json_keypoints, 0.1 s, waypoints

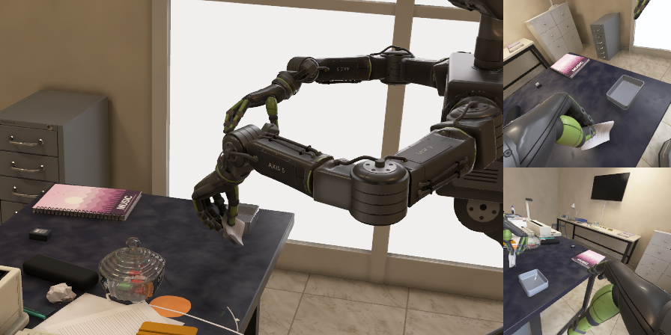R 531 -119 138, 0 55 -83, 88 40 27, 96, tips 15 -12 123, 21 106 124, 4 106 125, -13 107 122, -28 104 102. L 499 252 77, -18 -21 -96, -91 41 8, 0, tips 15 -37 125, 20 -51 126, 4 -49 126, -13 -47 121, -28 -49 109. Camera 130 1742 756, 20 -92 -35, -97 -23 4
{"right": {"points": [530.9, -185.6, 238.4, 480.0, -142.8, 122.9, 581.5, -96.0, 153.7], "thumb": [15.0, -12.0, 123.1], "index": [21.1, 105.6, 124.2], "middle": [4.0, 106.3, 125.3], "ring": [-12.5, 106.7, 121.6], "little": [-28.1, 104.4, 102.2]}, "left": {"points": [520.9, 277.5, 192.5, 489.9, 256.0, 78.1, 508.1, 247.9, 76.5], "thumb": [15.0, -36.7, 124.9], "index": [20.0, -50.6, 125.6], "middle": [3.8, -48.5, 125.8], "ring": [-12.5, -47.4, 121.2], "little": [-27.9, -48.8, 109.2]}}

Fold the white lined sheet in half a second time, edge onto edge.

{"right": {"points": [530.5, -186.2, 238.4, 479.6, -143.3, 122.9, 581.2, -96.5, 153.8]}, "left": {"points": [519.4, 254.2, 197.6, 489.3, 258.5, 81.0, 506.4, 248.5, 78.0], "thumb": [16.7, -57.0, 117.3], "index": [19.5, -37.5, 120.1], "middle": [4.2, -42.5, 123.0], "ring": [-12.5, -47.2, 121.1], "little": [-27.8, -48.7, 109.2]}}
